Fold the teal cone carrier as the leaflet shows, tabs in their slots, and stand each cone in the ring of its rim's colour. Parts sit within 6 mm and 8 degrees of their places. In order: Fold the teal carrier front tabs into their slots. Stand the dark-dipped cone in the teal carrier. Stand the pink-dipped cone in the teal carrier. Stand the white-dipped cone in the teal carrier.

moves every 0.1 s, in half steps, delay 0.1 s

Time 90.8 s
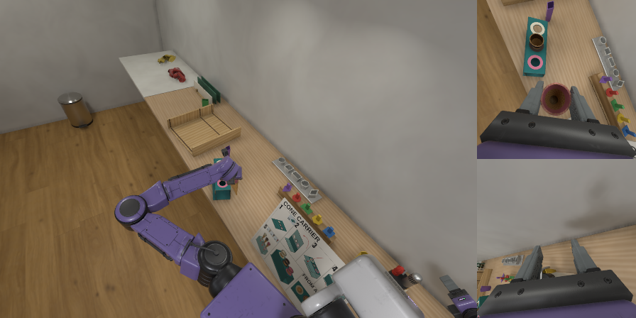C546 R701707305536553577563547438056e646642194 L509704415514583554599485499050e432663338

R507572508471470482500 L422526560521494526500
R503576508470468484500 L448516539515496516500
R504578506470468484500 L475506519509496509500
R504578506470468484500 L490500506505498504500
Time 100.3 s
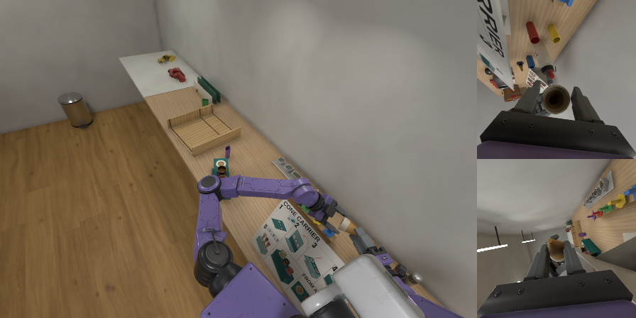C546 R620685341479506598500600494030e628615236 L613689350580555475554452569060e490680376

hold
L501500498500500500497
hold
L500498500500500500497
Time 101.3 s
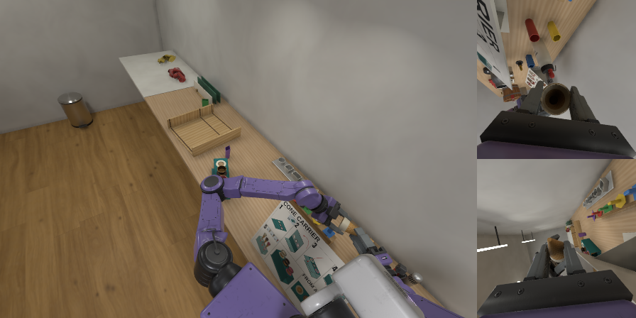C546 R620685341479506598500600494030e628615236 L615689348580555475554452569050e492680377

hold
hold
hold
hold
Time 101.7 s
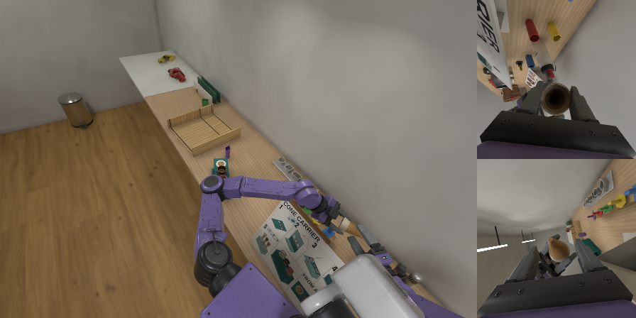C546 R620684341479506598500600494070e628615236 L615689348580555476554452569050e491680377

hold
R501500498
R501500494
R505498476 L494500504
R511494450 L482500514
R514484434 L459500534504500502500
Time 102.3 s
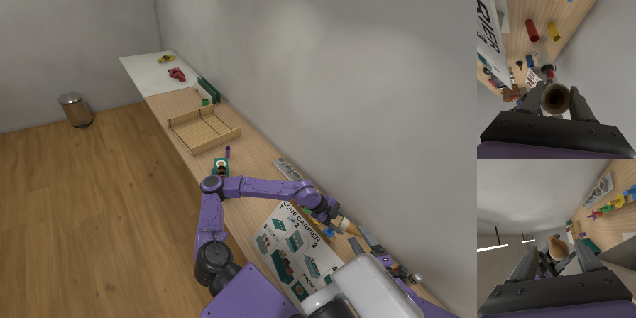C546 R621684340479506598500600494070e628615234 L615689348580555476554452569050e491680377

R514468434 L434502555508498506500
R508462451 L415504579515496511500
R501468474 L405508596522492519500
R499480493 L403508605527490526500
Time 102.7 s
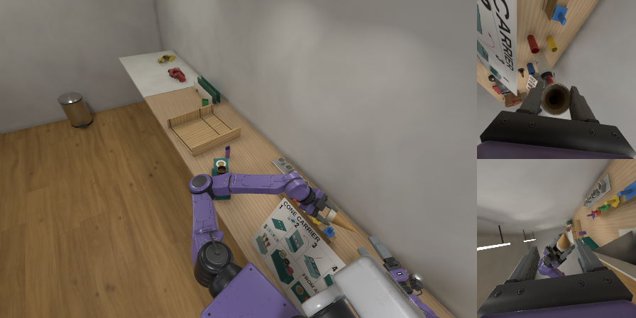C546 R623679328479506598500600494070e627612223 L603689359578560480555450567050e481678375

L403510609530488530500
L405510610532488531500
R503498499 L403510609534488532500
L401506610534488532500
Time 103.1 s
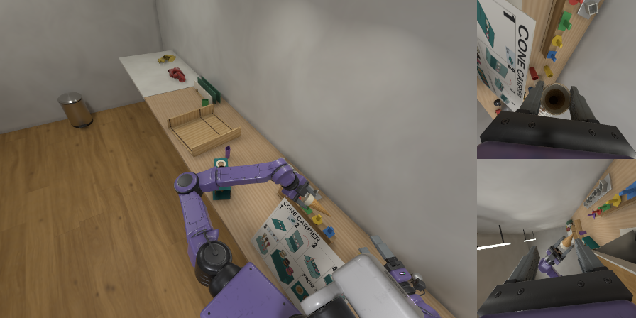C546 R623678328479506598500600494070e625610220 L586691378567574498559448562050e469672372

L400506612534488532500
L400508612534488532500
L401508610534488532500
L400512607530490534500
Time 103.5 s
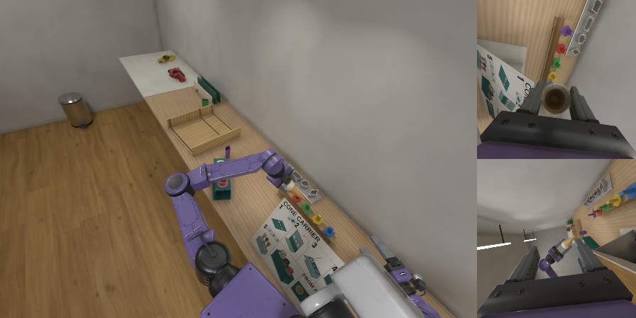C546 R623677328479506598500600494070e625610220 L568692398552584518565448555050e462669369

L397516604527492537500
L396524601522494542500
L393528599521496543500
L393530599519496544500e497506501
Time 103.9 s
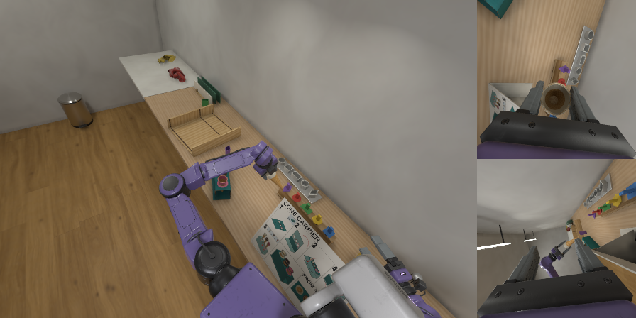C546 R623677328479506598500600494070e625610220 L550696416531589534574455551050e458668366

L391530598518496546500e498506499
L392530597518496546500e503506504
L392528597518498546500e505504504
L392528595516498545500e507506503
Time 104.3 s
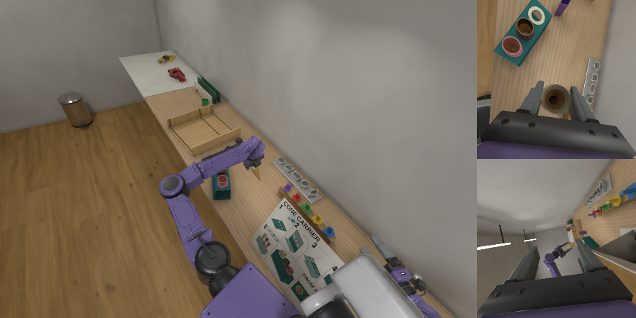C546 R623677328479506598500600494070e625610220 L530701434506590544583471548050e458669366

L394528596516496545500
L395526594517496544500
L401522590518496542500
L418518574517498535500
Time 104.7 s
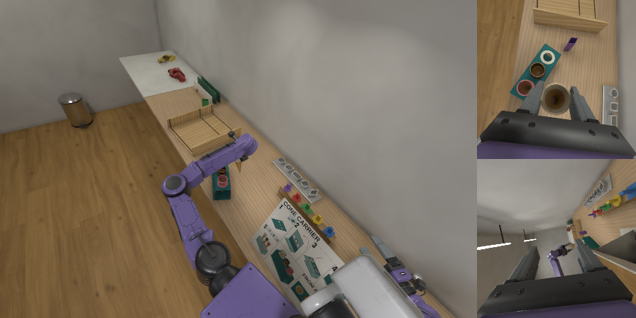C546 R623677328479506598500600494070e625610220 L511706451482584552587490547050e459670367

L443512550512498526500
L468506529507500514500
hold
hold
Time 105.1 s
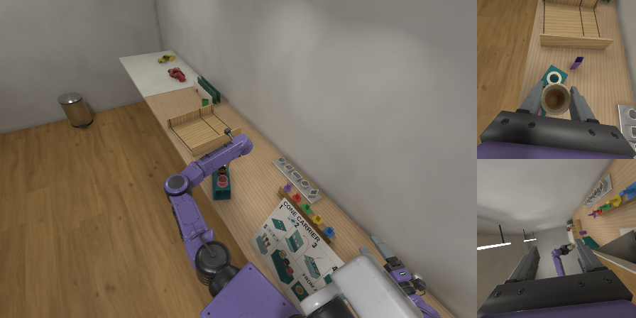C546 R623677328479506598500600494070e625610220 L502708459470577556588499548050e460671368

hold
L495500511502500501500
L485502526501500503500
L471506551501502503500
L460510570501502503500
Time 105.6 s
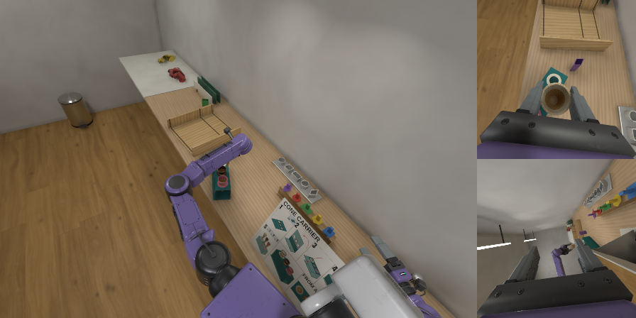C546 R623677328479506598500600494070e625610220 L500708461469576557588500548050e461671368

L456516579501502503500
L457524575503502504500
L470544554
L482564533501502503500e523526507
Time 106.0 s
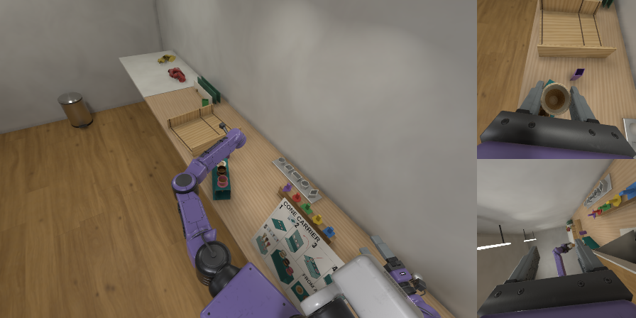C546 R623677328479506598500600494070e625610220 L493711474468576557588501547050e467671371

L493582514
L496590505
L499590502
L498586499
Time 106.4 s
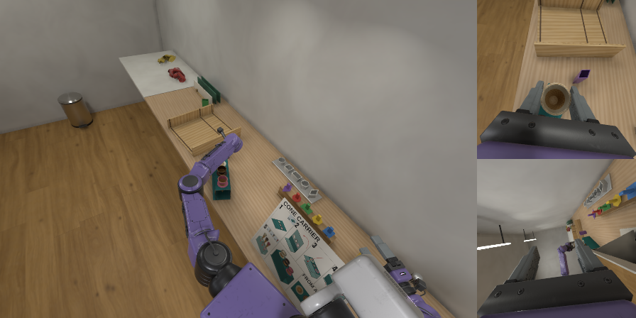C546 R623677328479506598500600494070e625610220 L491724479468575558589503546050e471676372

L501574498
L501560498
L500542500
L500528500
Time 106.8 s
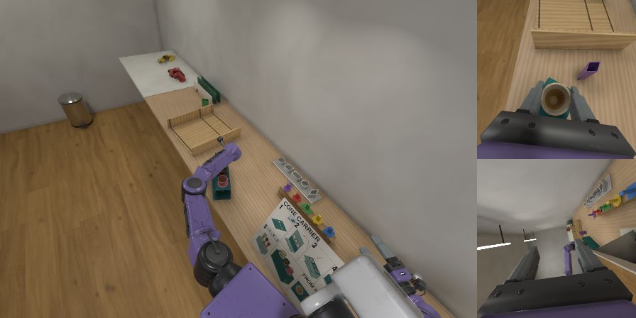C546 R623677328479506598500600494070e625610220 L491738479468575558589502546050e473680373

L500514500
hold
hold
L500500500
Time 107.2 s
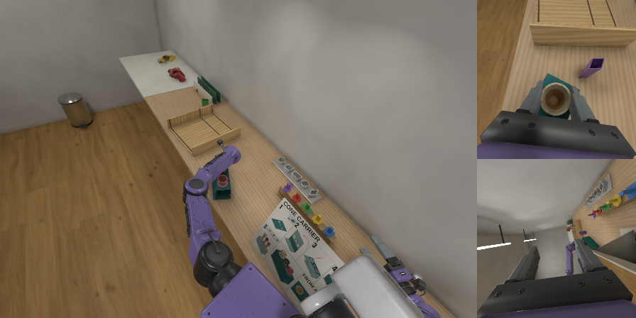C546 R623677328479506598500600494070e625610220 L491742479468575558589502546050e474681373

hold
hold
L500500500500500500520
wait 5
L502496496
L504484491
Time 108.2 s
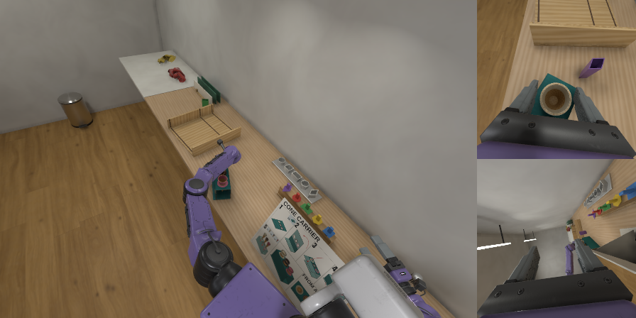C546 R623677328479506598500600494070e625611220 L491742479468575558589502546070e474681373

L509466482
L516444472
L521424461
L528410451
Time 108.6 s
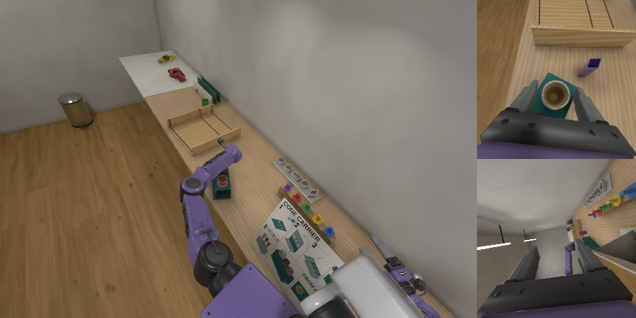C546 R623677328479506598500600494070e625611220 L492739477468575558589502546070e470679372

L531400444
L535396437
L536392433
L536398435
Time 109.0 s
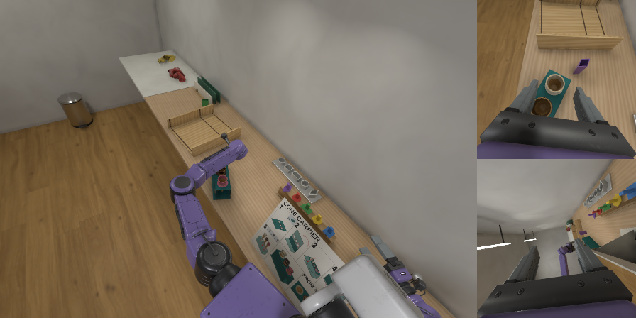C546 R623677328479506598500600494070e625611220 L497720467468575558589502546070e463673369

L532408442
L523434458
L515460474
L507482490
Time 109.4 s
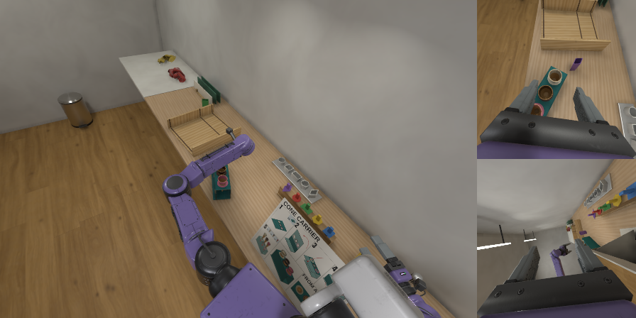C546 R623677328479506598500600494070e625611220 L503705457468575558589502546070e459670367

hold
hold
hold
hold
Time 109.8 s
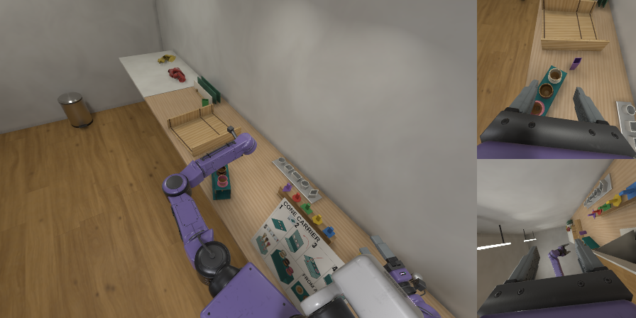C546 R623677328479506598500600494070e625611220 L504701455468575558589502546070e459669367

hold
hold
hold
hold
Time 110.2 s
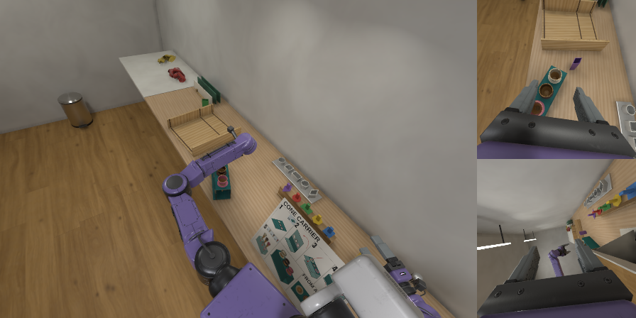C546 R623677328479506598500600494070e625610220 L504701455468575558589502546070e460669367

hold
hold
hold
hold
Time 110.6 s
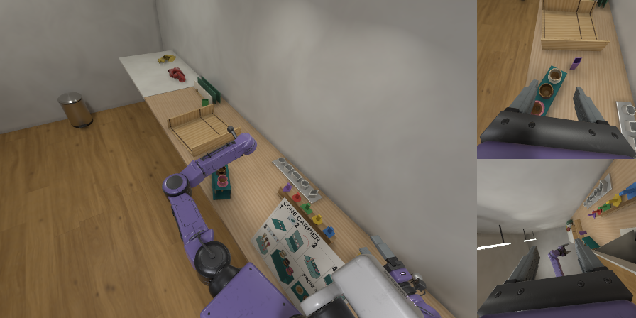C546 R623677328479506598500600494070e625610220 L504701455468575558589502546070e460669367

done
